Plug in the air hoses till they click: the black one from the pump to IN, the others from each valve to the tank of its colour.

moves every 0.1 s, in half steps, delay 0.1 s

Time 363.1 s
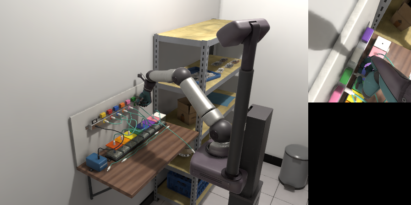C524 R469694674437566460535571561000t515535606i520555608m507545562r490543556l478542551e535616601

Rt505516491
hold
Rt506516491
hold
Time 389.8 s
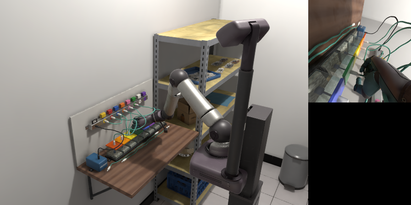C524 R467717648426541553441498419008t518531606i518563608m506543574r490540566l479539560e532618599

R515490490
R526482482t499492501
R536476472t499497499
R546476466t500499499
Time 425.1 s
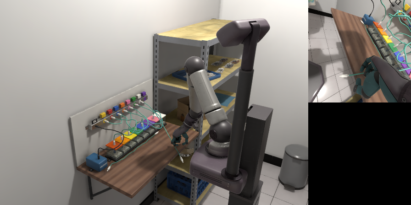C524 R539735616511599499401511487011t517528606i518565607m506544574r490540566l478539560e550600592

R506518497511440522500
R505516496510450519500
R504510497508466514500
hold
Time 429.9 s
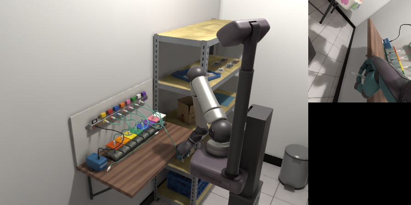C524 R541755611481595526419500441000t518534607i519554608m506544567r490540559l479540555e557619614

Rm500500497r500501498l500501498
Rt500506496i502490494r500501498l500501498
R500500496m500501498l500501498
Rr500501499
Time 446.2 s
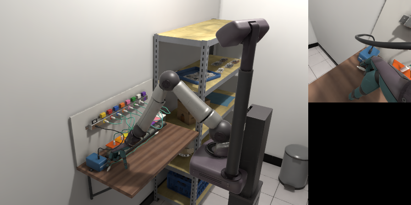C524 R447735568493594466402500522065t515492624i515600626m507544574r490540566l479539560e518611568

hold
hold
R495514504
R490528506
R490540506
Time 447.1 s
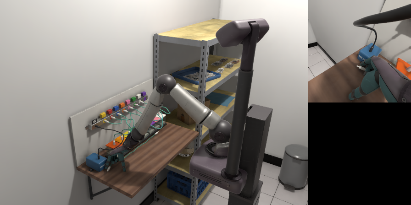C524 R445742569493594467402500521065t515492624i515600626m507544574r490540566l479539560e514616569

R503500499
hold
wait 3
R503498502
R505498503
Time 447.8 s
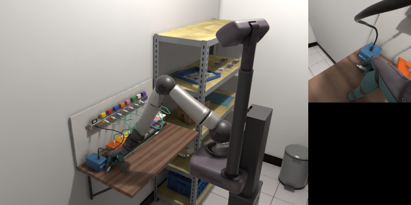C524 R444742569492594467402500522065t515492624i515600626m507544574r490540566l479539560e513616569

hold
hold
hold
hold
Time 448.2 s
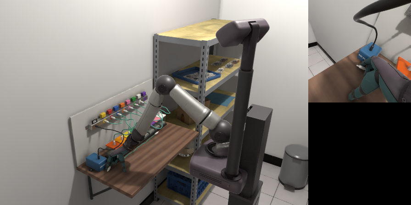C524 R445742570492594467402500522065t515492624i515600626m507544574r490540566l479539560e513616569

R504498500t501512500i500490500
Rt501513499
R507498499t500511496i500491497
Rt500509491i500492488
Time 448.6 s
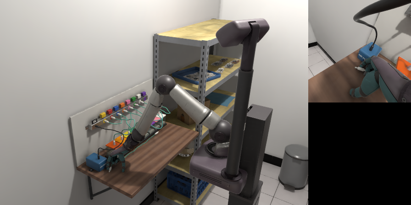C524 R445742570492594467402500522049t516503624i515590626m507544574r490540566l479539560e514616569

R507498499t500511484i500489482
Rt501510486i501490486
R505498498t501511491i502490493
R504498500t501510497i502490499
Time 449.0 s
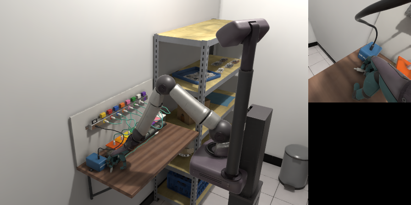C524 R446742570492594467402500521029t516516608i516576608m507544574r490540566l479539560e514616569

R505502498t501510499i501495499
R506506497i500495500
R505508496t499497499i500497499
R505510496t499502498i501491497m500500498r500500498l500501498
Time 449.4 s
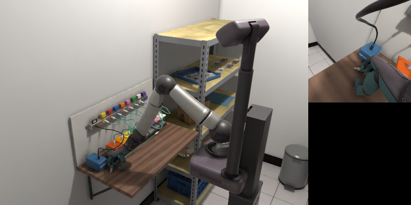C524 R446743569492594467402500522015t517527606i517568608m507544574r490540566l479539560e513616569

R506510497t500501500i500499500m500500501r499500500l500501500e490508490
R507510499i500501501r500500501
R507512499t501501500i500499500m500500501r500500501
R506512501t501501500i500501500
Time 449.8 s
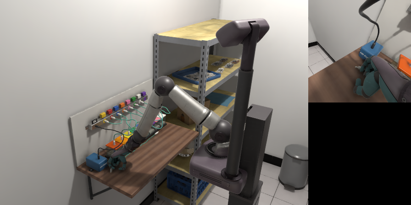C524 R447745569492594467402500522013t517527606i518566607m507544574r490540566l479540560e512617568

R506510501t500501500
R508510502i500502502
R509510505i499502502
R510510506
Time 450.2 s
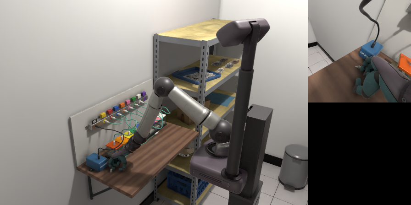C524 R447745569491594467402499521011t517528606i518565606m507544574r490540566l479540560e511618567

R511510509i499502502
R513510510i498503502
R512510511
R513510510i498502502
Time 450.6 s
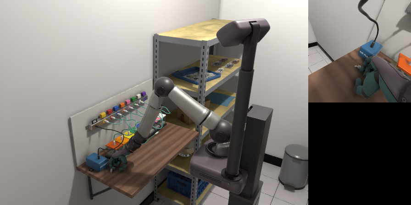C524 R447745570491594467402498521012t517528606i518566607m507544574r490540566l479540560e511618568

R514510508
R512510507i499501502
R511510504
hold
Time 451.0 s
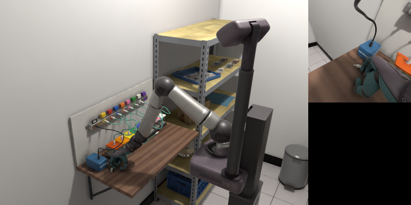C524 R448745571491594467402498521012t517528606i517567608m507544574r490540566l479540560e512618568

Ri499500501
hold
hold
Ri499499500
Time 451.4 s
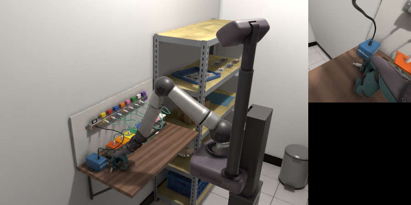C524 R449746572491594467402498522013t517528606i517567609m507544574r490540566l479540560e512618569

hold
Ri500499500
Rt500498500
R505502496t498487502i497513500
R505496496t497484509i497519507
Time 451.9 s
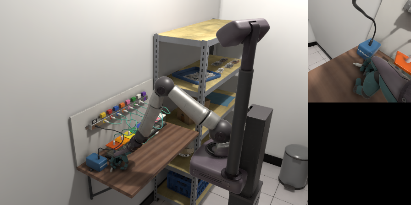C524 R449746572491594467402499522013t517528606i517567609m507544574r490540566l479540560e512618569

R504488497t497485509i497521508
R503480499t499491506i498518507
R504480500t497492503i499513504
R503476499t497494502
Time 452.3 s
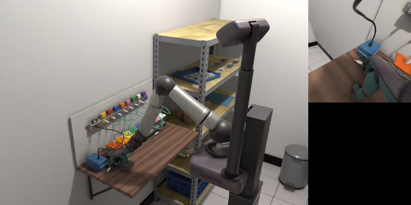C524 R449744571492594467402499522039t515512615i514589616m507544574r490540566l479540560e513617569

R499476497501496498500t501499500i501496500
R494480494501492498500i501490499
R490488490499488497500t502502499i501490498
R486494488499486497500
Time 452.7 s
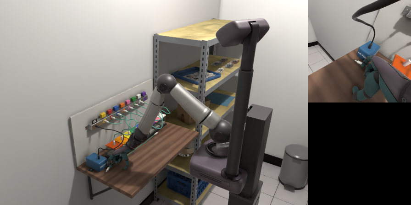C524 R449741571493594467402500520044t514508616i514590618m507544574r490540566l479540560e515614569

R486498488499484497500
R486500488501484498500
R488506489500486500500
R491514491500490500500
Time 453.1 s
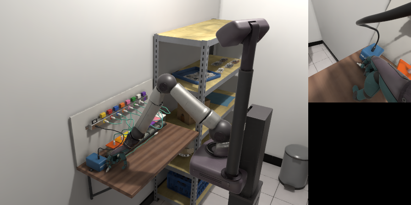C524 R446741569497594466401502513040t515509615i515585616m507544574r490540566l479540560e515615571

R497522494
R502526497
R511522501500498500500
R521514503
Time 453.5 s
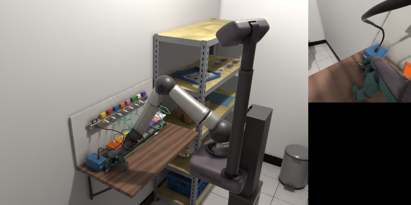C524 R445743568499594466400502508040t515509615i515584616m507544574r490540566l479540560e513618571

R534508505
R543508506
R544508507i500498501
R543508506t499498501i500497501
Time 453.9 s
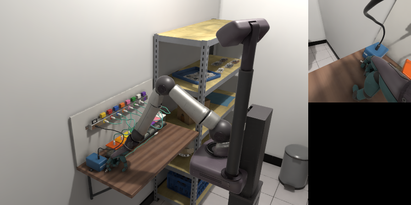C524 R448744568498594466400501508040t516511615i515586616m507544574r490540566l479540560e513618572

R534508505
Rt499497501i500495501
Ri499495501
hold
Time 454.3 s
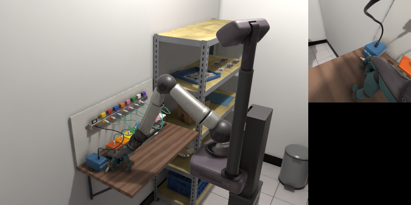C524 R452744569498594466400501507039t516511615i516586616m507544574r490540566l479540560e515617573

Rt498496500i499495500
Ri499495500
Rt497496501i499496502
R511502501t497489508i499508510
R511494501t497484508i500508510
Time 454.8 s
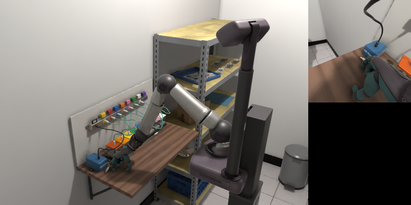C524 R452744569498594466400501507040t516509616i515585617m507544574r490540566l479540560e515616573

R512488500t497488506i500507508
R505482496t502497502i500508502
R496476495497502496500t502502501i500508500
R491470495499504497500i500505499
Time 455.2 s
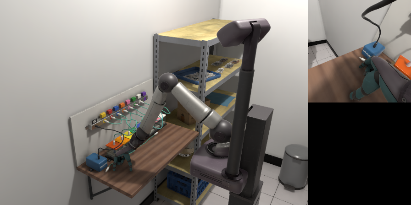C524 R453742569498594466400501508058t513495624i515591628m507544574r490540566l479540560e516615573

R485476498500508500500i500504498
R478486499500512500500
R470496499500514500500
R469500499500514500500
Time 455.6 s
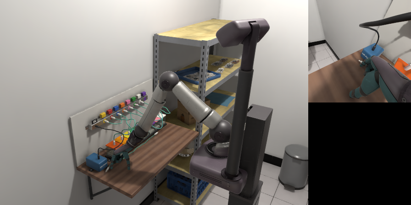C524 R451738569498594466401502511058t515497625i515595626m507544574r490540566l479540560e517612571

R469504499499514502500
R469504499499514502500
R473510499499514502500
R481516501
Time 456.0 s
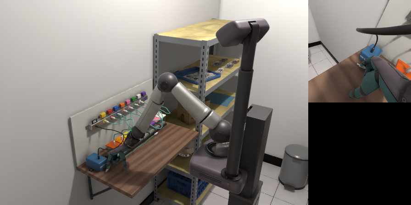C524 R446739568495594466402502518058t515497625i515596625m507544574r490540566l479540560e516614570

R491524500
R499526502
R509522500
R517514498
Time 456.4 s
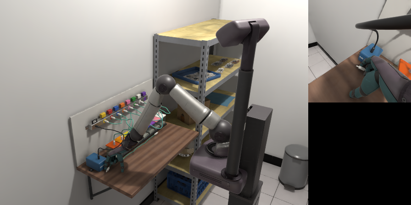C524 R443742568493594466403501522059t515497625i515597625m507544574r490540566l479540560e513616569

R530510496
R540510495i499500500
R547510494
R551508494t498498499
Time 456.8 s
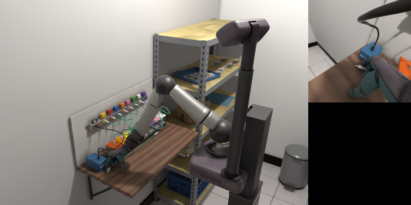C524 R445743568493594466403501522058t517498625i515599625m507544574r490540566l479540560e513616569

R549508495t497497499i499496501
R544508495t496496499
R534508496t495496499i499495501
R524508498i500494501
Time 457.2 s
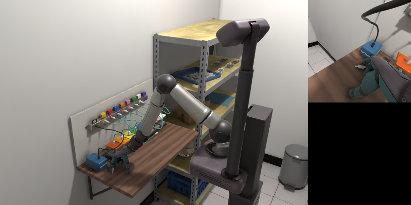C524 R451743567493594466403501522059t518498625i515600625m507544574r490540566l479540560e514614567

Rt495497499i500493501
Rt495497499
Ri499493501
Rt494499499
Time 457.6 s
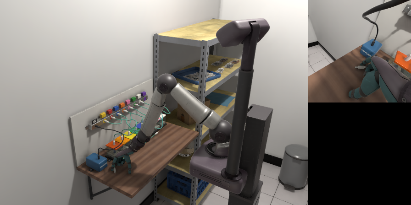C524 R453743567493594466403501523061t516496624i515599625m507544574r490540566l479540560e514614567

Ri499493501
Rt495502500i499492501
R506508501501498498500t499510499i500487496
R503508504501494498500t500514492i500486491
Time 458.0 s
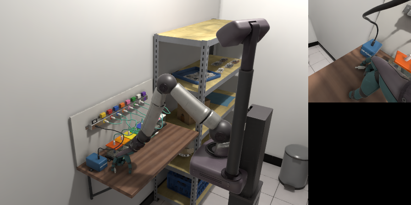C524 R453743567492594466403500523061t515495624i515598625m507544574r490540566l479540560e514614567

R499510506501492498500t499516489i500483485
R493510505502490501500t499515485i501489487
R495506504502490501500t501513489i502490492
R499504502502490501500t502513493i502490497
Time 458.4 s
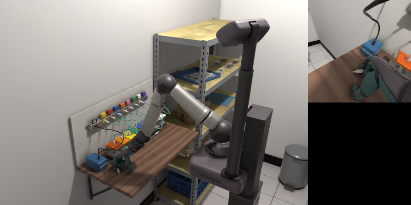C524 R453744568495594466402501520034t515512613i515578611m507544574r490540566l479540560e514615568

R499506502502490501500i501494499e492512502
R497508501502490501500t500503500i500495500
R496510500502490501500t500502501i500499500
R498512499503488499500t499503499i501492497m500500499r500500498l500500499
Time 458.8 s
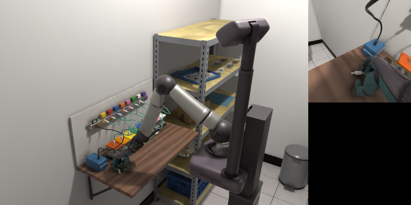C524 R452745568496594467401501514018t517524606i517569608m507544574r490540566l479540560e513616569

R500510500503490499500t501514494i503483492m500500497r500500497l500500497
R499508502502490501500t502519491i504479489r500500497l501500497
R499506502502490501500t501499501i499505503m500500502r500500502l500499501
R499506502502490501500t500494502i497512506m500500502r500500502l500500502
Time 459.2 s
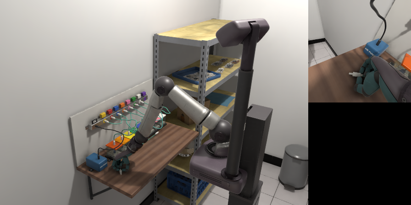C524 R452747568498595468400501509002t517533603i520556602m507544571r490540563l479540557e512618570

R499504502502488501500t500490504i497516508m500500503r500500502l500500502
R499504502503488499500t499493503i498508503r500500501
R498506503501488498500t499495503
R498506503501490498500i499504502
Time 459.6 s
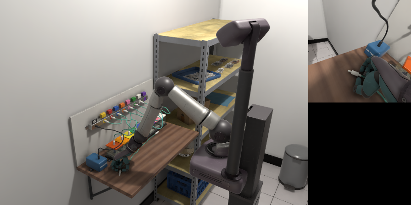C524 R451747568499595469400500503012t518528605i518566607m507544575r490540566l479539559e512619571

R498508503501490498500
R498508503503490499500
R498508503503490499500t497499502
R496508503502490501500i499503503
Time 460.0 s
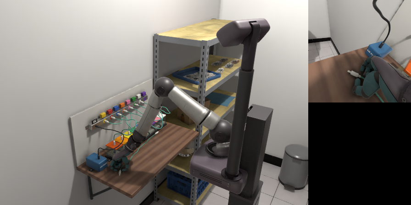C524 R450747568501595470400501497015t519525606i517566607m507544575r490540566l479539559e512620571

R498508503502490501500t496501501
R501508503502488501500t495501501
hold
Rt495502501
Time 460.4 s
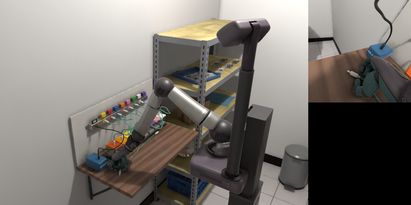C524 R450747569503596471400500492015t519526607i517566608m507544575r490540566l479539559e511620571

hold
Rt495502500
hold
hold
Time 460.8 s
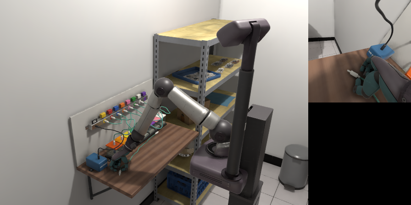C524 R450747569503596471401500490013t517527607i517566608m507544575r490540566l479539559e511620571

R505510496489504499500
R507510488480508498500t498500500i499503501
R509514480471510498500
R510516474469512499500
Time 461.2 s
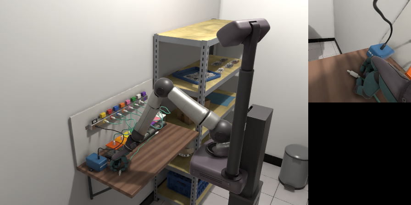C524 R450747568503595468400500491012t515528606i517566608m507544575r490540566l479539559e511621572

R509516475475508500500t501499502
Rt502498503
R508514486492502498500t503498503
Rt503497503
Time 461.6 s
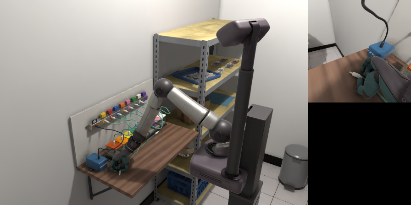C524 R450747566501590456400499496011t515530604i517567607m507544575r490540566l479539559e511623575

Rt502496503i499501502
hold
Rt501496503
R507514492
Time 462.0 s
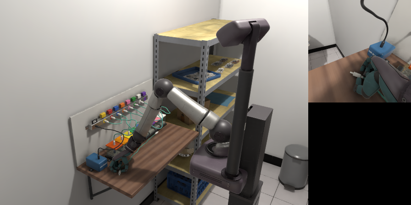C524 R450747565501589455400500497011t517529605i517567607m507544575r490540566l479539559e511623575

Ri499501503
R508516486t500496502
R512518479499502497500i499501503
R511520476i499501503
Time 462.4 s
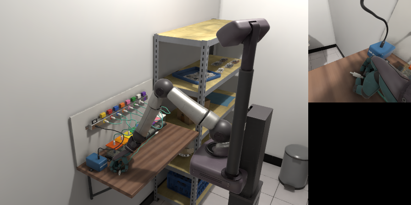C524 R450747565501589455400500497012t518528606i517566607m507544575r490540566l479539559e511623575

Rt499497502
hold
hold
Rt499498501
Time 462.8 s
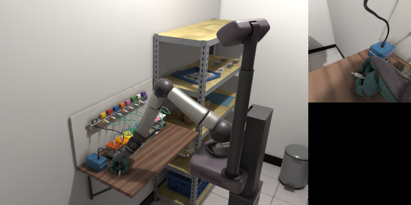C524 R450747564501589455400500498013t518527606i517566607m507544575r490540566l479539559e511623575

hold
Rt499501501i500498502
Rt500503501i500496501
Rt500504501
Rt500504501i500496501
R509518491i500496501
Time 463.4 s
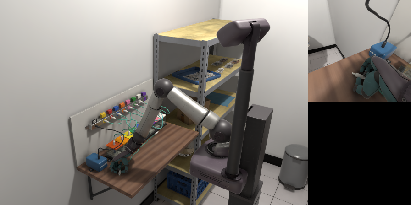C524 R450747563501589455400500498009t518530605i518563607m507544575r490540566l479539559e511623575

hold
Rt499497501i500496501
hold
Ri500497502
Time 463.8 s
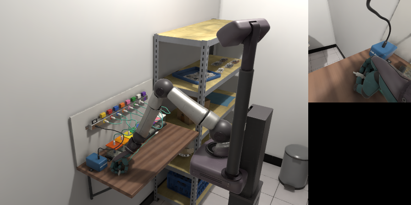C524 R450747563501589455400500498005t518531604i518559606m507544575r490540566l479539559e511623575

Ri499502502
Rt500503501i500498500m500500498r500500499l500500499
Rt501510498i502492497m500500497r500500497l500500497
Rt501515495i502487493m500500497l501500497
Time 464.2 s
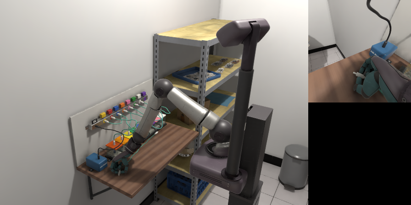C524 R451747563501589455400500498004t518532604i519557605m507544574r490540566l479539559e511623575

Rt501514495i502487494m500500497r500500497
Rt500514495m500500497r500500497l501501498
Rm500500497r500500497l500500498
Ri501486493m500500497r500500497l500500498
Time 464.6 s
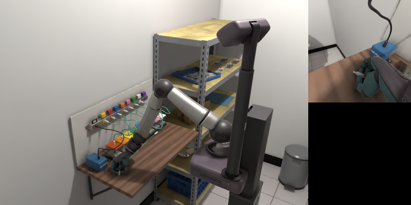C524 R451747563502589454400500497000t518536603i520556606m507544570r490540562l479540556e511623575

Rm500500497r500500497l500500498
hold
Rm500500497r500501498l500501498
hold
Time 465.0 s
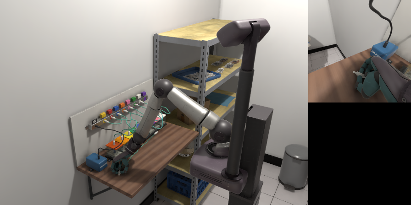C524 R451747562501589454400500497000t518536604i519556605m507544566r491540559l479540553e511623575

R510502499m500500497r499501498l500501498
R515486497501504498500
R527470492503512495500
R540456486507524488500t502513493m500501499r500502499l500501500
